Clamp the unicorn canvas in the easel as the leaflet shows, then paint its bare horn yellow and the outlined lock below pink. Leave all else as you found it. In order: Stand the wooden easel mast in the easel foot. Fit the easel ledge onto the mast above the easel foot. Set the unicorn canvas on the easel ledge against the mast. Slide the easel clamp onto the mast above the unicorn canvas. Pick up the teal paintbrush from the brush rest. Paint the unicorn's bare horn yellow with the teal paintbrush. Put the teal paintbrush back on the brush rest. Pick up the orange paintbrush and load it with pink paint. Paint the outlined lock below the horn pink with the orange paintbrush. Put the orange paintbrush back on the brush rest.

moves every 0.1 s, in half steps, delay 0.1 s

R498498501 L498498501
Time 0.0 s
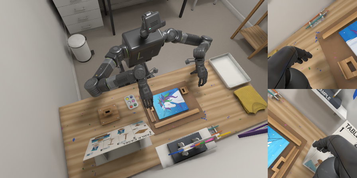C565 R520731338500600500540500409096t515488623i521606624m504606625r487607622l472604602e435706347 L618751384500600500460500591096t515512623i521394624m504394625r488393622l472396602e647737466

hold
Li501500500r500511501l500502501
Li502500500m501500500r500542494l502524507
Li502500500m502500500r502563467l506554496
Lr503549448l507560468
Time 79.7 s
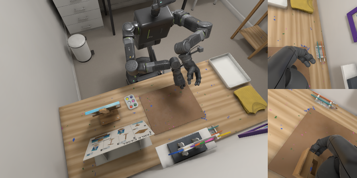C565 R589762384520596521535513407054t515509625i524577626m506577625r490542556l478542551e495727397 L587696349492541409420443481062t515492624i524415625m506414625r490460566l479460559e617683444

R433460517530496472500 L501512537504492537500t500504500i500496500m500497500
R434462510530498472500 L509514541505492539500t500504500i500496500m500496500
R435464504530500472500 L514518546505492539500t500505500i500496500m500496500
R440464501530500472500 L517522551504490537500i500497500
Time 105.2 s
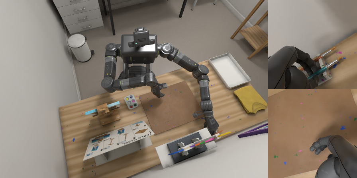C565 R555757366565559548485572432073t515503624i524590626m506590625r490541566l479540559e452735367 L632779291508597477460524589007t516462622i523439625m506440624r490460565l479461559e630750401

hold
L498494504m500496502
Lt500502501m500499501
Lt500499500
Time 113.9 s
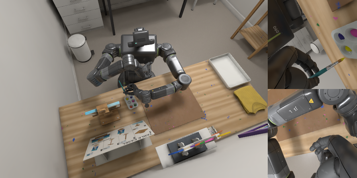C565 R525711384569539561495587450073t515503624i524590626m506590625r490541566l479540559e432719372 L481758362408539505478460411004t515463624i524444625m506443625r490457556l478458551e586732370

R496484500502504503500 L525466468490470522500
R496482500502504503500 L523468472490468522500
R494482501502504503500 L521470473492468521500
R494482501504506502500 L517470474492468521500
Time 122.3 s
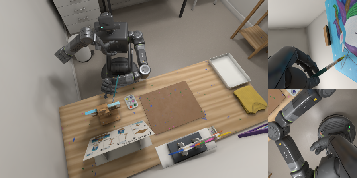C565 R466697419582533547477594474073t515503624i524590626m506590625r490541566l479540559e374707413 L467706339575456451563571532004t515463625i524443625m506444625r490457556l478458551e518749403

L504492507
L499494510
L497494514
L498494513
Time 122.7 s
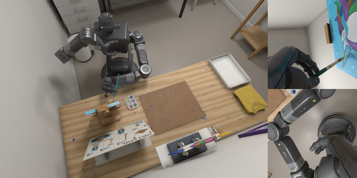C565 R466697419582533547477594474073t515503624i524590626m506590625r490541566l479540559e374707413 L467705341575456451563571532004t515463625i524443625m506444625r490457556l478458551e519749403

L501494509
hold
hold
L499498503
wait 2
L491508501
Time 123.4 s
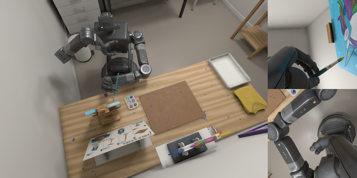C565 R466697419582533547477594474073t515503624i524590626m506590625r490541566l479540559e374707413 L467705342575456451563571532004t515463625i524443625m506444625r490457556l478458551e519749403

L483518499
R499498503 L477524497
L478522499e480506498
L487514498499500498500
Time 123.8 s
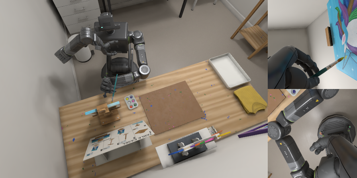C565 R466697419582533547477594474073t515503624i524590626m506590625r490541566l479540559e374707413 L464708341575456451563571532004t515463625i524443625m506444625r490457556l478458551e516750403

L499504494
L506498491
L512496493
L515490498
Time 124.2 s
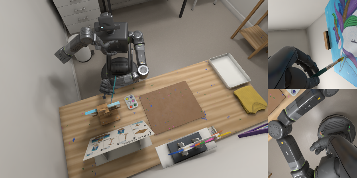C565 R466697419582533547477594474073t515503624i524590626m506590625r490541566l479540559e374707413 L463710340575455451564570532004t515463625i524443625m506444625r490457556l478458551e515750403

L520484502
L522480505
L521482504
L519482505
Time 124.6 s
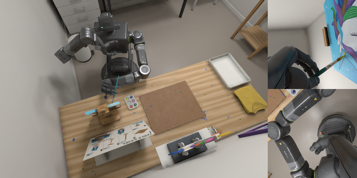C565 R466697419582533547477594474073t515503624i524590626m506590625r490541566l479540559e374707413 L466708339574455451564570532004t515463625i524443625m506444625r490457556l478458551e518750403

L519482505
L519480505t500490496m500504498
L518482503
L507488508500500500500
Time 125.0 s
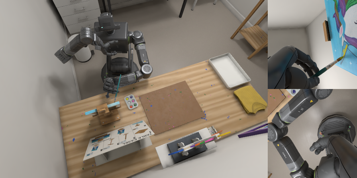C565 R466697419582533547477594474073t515503624i524590626m506590625r490541566l479540559e374707413 L470705340574455451564570532004t515463625i524443625m506444625r490457556l478458551e522748403

L498494513
L493494516
L498492515
hold
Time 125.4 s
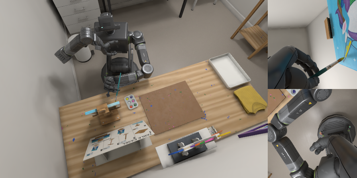C565 R466697419582533547477594474073t515503624i524590626m506590625r490541566l479540559e374707413 L471704341574455451564570532004t515463624i524443625m506444625r490457556l478458551e523748404

hold
L499498503
hold
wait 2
L482508497e484500496
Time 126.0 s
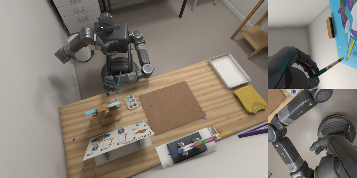C565 R466697419582533547477594474073t515503624i524590626m506590625r490541566l479540559e374707413 L471703343575455451564570532004t515463624i524443625m506444625r490457556l478458551e523748404

L465520493500502500500e465504493
L452524490
L455520492
L471514492
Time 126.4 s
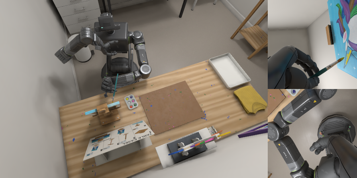C565 R466697419582533547477594474073t515503624i524590626m506590625r490541566l479540559e374708413 L465707341574455450564570531004t515463624i524443625m506444625r490457556l478458551e518749403

L494508490
L508500490
L515494493
L518490499
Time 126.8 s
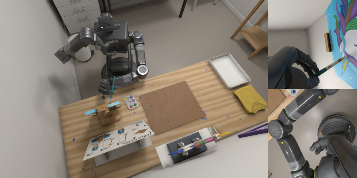C565 R466697419582533547477594474073t515503624i524590626m506590625r490541566l479540559e374708413 L462709339574455450564570531004t515463624i524443625m506444625r490457556l478458551e514750402

L520486502
L522484505
L523484507
L523486507
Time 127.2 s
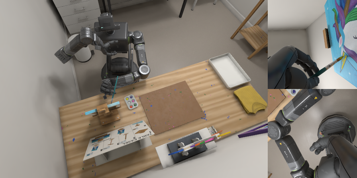C565 R466697419582533547477594474073t515503624i524590626m506590625r490541566l479540559e374708413 L466707338574455450564570531004t515463624i524443625m506444625r490457556l478458551e517749403

L523486507
L523484507t500491498i499505498e521490504
L523484507e521488504
L522484505
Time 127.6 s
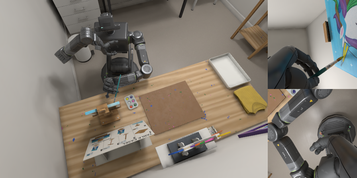C565 R466697419582532547477594474073t515503624i524590626m506590625r490541566l479540559e374708413 L470704339574455450564570532004t515463624i524444625m506444625r490457556l478458551e522748403

L519486505
L510488508
L498494513
L493494516
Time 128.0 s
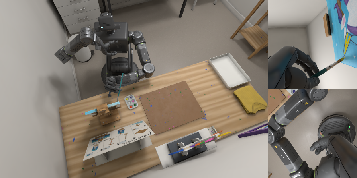C565 R466697419582533547477594474073t515503624i524590626m506590625r490541566l479540559e374707413 L474702340574455450564570531004t514463625i524444625m506444625r490457556l478458551e525746404

L496492516
hold
L501496506
Lt501490497i499504499
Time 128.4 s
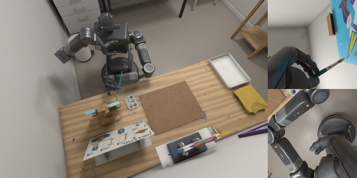C565 R466697419582533547477594474073t515503624i524590626m506590625r490541566l479540559e374707413 L473701342574455450564570531004t514463625i524444625m506444625r490457556l478458551e525746404

hold
hold
L486512499
L469526495
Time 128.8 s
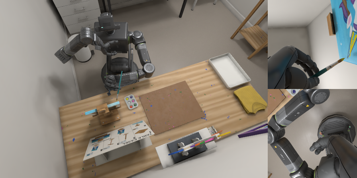C565 R466697419582533547477594474073t515503624i524590626m506590625r490541566l479540559e374707413 L473701343574455450564570531004t514463625i523444625m506444625r490457556l478458551e526746404

L459530494
L462522495
L463518497e462504495
L465516496
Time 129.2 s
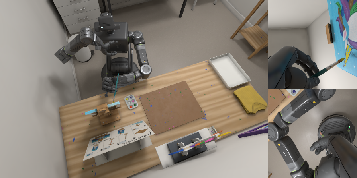C565 R466697419582533547477594474073t515503624i524590626m506590625r490541566l479540559e374707413 L466706341574455450564570531004t514463625i523444625m506444625r490457556l478458551e519749403

L480510494
L495508489
L508500490
L512494493
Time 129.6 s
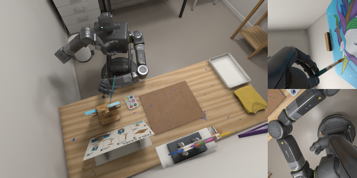C565 R466697419582533547477594474073t515503624i524590626m506590625r490541566l479540559e374707413 L462709339574455450564570531004t514463625i523444625m506444625r490457556l478458551e514750402

L513490499
L515488502
L516486504
L516486504
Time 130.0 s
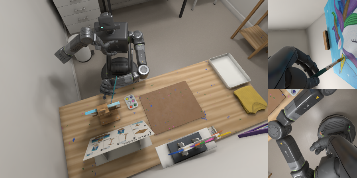C565 R466697419582533547477594474073t515503624i524590626m506590625r490541566l479540559e374707413 L464708338574455450564570531004t514463625i523444625m506444625r490457556l478458551e516750403

L515488505
L515488505
L507490508
L498494513
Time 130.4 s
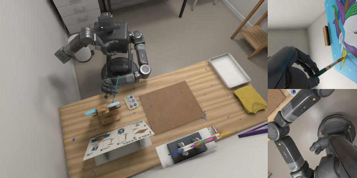C565 R466697419582533547477594474073t515503624i524590626m506590625r490541566l479540559e374707413 L467706339574455450564570531004t514463625i523444625m506444625r490457556l478458551e519749403

L493496516
L496494516
hold
hold
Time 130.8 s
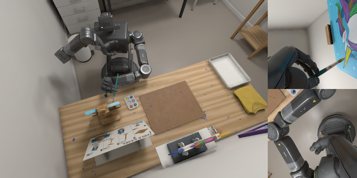C565 R466697419582532547477594474073t515503624i524590626m506590625r490541566l479540559e374707413 L467705341574455450564570531004t514463625i523444625m506444625r490457556l478458551e519749403

hold
L499496503t502490497
hold
L488502500
